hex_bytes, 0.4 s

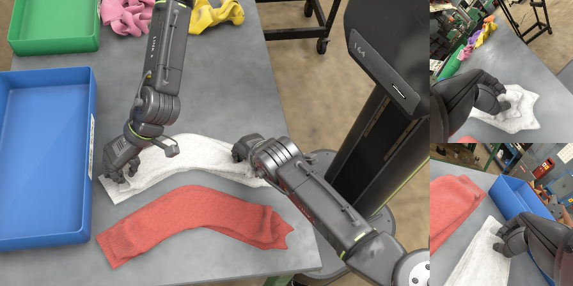R -170 789 401, 0 100 0, -88 0 -48, 10, tips 13 29 104, 18 51 106, 3 52 105, -12 54 103, -25 55 94. L 112 786 438, 0 100 0, 32 0 -95, 16, tips 13 -26 105, 19 -53 107, 3 -56 106, -13 -57 104, -26 -56 94. Base. Camera 1626, 3 85 53, 100 -3 0

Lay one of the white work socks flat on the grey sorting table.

7FC83A7F98008008007A67FE7EA8027F581E7F87F581F7E08088227F98058137FC82B82180C80080080070B8038148037F67E97F78027F97E98218037E88177D27FA800800800
